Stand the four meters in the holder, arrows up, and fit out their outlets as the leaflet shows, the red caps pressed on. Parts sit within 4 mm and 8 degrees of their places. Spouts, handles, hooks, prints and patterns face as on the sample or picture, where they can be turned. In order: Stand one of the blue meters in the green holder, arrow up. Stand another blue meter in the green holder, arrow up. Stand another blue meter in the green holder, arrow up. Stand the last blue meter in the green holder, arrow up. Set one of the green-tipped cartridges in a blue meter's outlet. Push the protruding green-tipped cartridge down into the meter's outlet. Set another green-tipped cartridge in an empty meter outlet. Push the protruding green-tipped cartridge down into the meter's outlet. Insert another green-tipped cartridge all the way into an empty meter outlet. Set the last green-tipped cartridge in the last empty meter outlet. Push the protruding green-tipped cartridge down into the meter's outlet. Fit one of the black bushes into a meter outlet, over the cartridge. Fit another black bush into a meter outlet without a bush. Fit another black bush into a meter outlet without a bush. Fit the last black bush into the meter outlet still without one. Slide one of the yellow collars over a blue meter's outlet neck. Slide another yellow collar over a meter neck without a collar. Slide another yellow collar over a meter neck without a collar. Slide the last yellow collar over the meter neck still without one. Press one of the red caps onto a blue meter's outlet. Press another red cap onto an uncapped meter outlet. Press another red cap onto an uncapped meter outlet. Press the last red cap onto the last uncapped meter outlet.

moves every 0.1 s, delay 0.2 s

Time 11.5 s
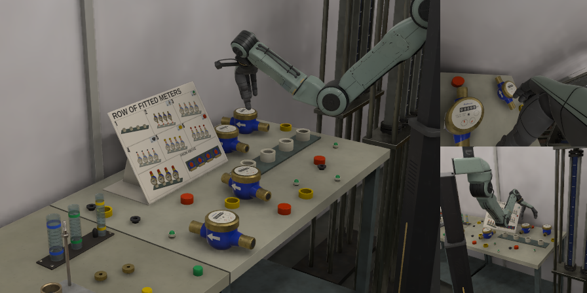C521 R524690840517598501493500600104t519494649i527617650m505618650r484619645e594669782

B500500554
B500500549
B500500541
B500500532
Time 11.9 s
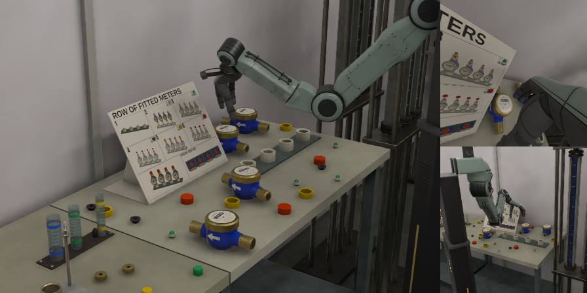C521 R508690814517598504476500597104t519494649i527617650m505618650r484619645e587669769

R501500501 B500500523
R501500502 B500500512
hold
hold
